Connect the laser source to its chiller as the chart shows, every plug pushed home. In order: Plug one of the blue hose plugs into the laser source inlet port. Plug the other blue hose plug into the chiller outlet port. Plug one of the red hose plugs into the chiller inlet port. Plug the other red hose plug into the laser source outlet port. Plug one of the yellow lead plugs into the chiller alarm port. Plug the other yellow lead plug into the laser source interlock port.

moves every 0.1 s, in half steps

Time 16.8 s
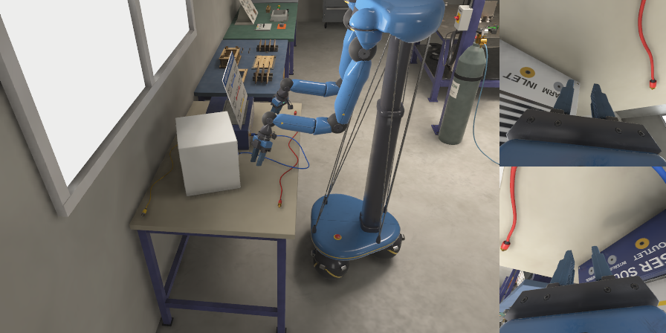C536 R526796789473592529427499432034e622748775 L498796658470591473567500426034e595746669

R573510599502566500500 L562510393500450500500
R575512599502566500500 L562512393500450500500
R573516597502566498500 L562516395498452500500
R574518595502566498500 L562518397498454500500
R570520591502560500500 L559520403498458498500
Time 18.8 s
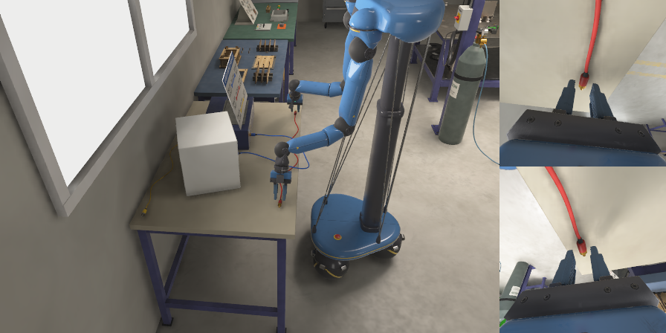C536 R559814830507591541401500517030e627748774 L523814612493591460598500482030e601747664

R500524500 L502524500
R500516500 L502516500
R500508500 L500510500
R500504500
hold
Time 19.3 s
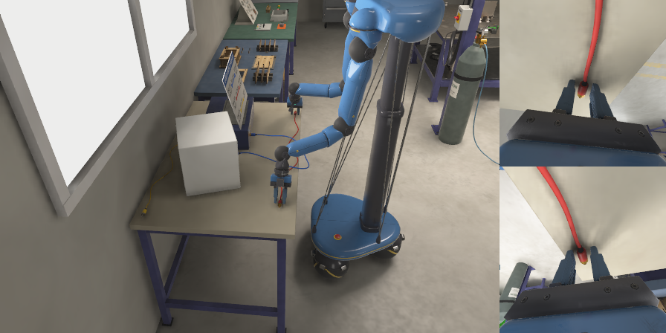C536 R559819830507591540401500517030e627748775 L523819612493591460598500482030e600747663

hold
hold
R500498500500500500470 L500500500500500500470
hold
R500500500
hold
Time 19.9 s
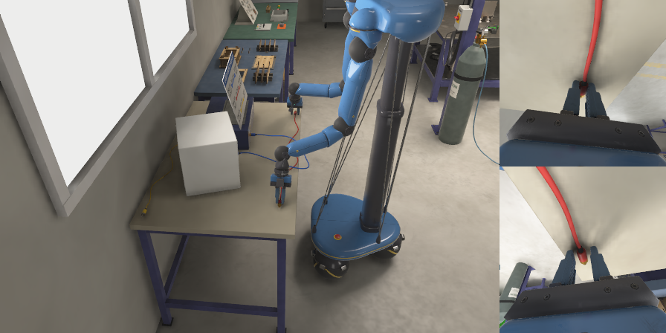C536 R559819830507591540401500517026e627748775 L523819612493591460598500482015e600747663

hold
hold
hold
hold
R500492500 L502492500
R500482500 L502478502
